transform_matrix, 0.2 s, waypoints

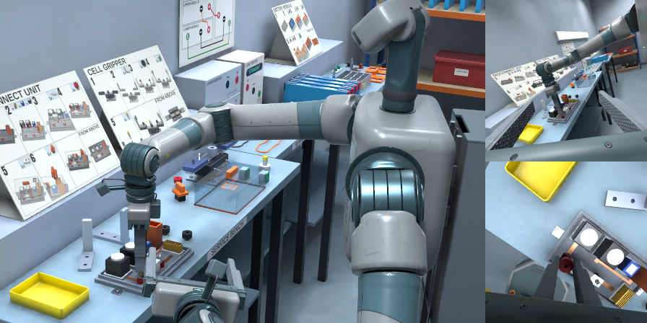R 589 -61 63, 0 0 -100, 21 -98 0, 26. L 397 273 273, 26 -96 -7, -95 -25 -18, 128. Base. Camera 174 1310 868, 13 -93 -36, -99 -15 4
right matrix: 0.977 0.215 0.001 0.589 0.215 -0.977 0.002 -0.061 0.001 -0.002 -1.000 0.063; gripper: 0.026
left matrix: -0.153 -0.953 0.262 0.397 -0.113 -0.247 -0.962 0.273 0.982 -0.177 -0.070 0.273; gripper: 0.128
base: 0.000 0.000 0.000

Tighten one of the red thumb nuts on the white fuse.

right matrix: 0.930 -0.368 0.000 0.588 -0.368 -0.930 0.000 -0.062 0.000 0.000 -1.000 0.063; gripper: 0.000
left matrix: -0.154 -0.953 0.262 0.397 -0.115 -0.246 -0.962 0.273 0.981 -0.178 -0.071 0.273
